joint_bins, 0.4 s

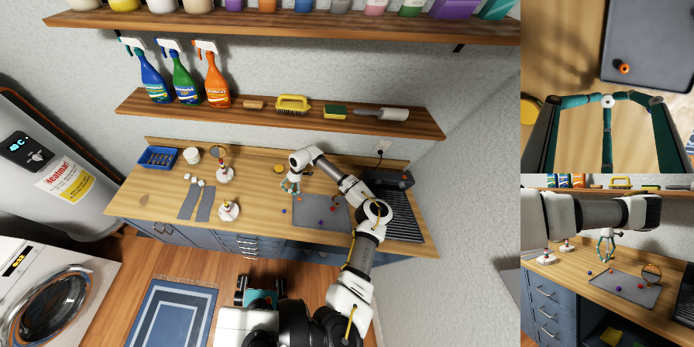R joints 99 33 -96 73 -85 88 64, 638 -139 62, 0 0 -100, -91 42 0, 21, tips 0 -17 198, 15 8 199, -15 9 199. Torso joints 311. Camera 109 -3 966, 58 5 -82, 7 -100 0

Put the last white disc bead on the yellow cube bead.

128 91 128 118 130 128 174 9 128 128 128 128 128 128 128 128 128 128
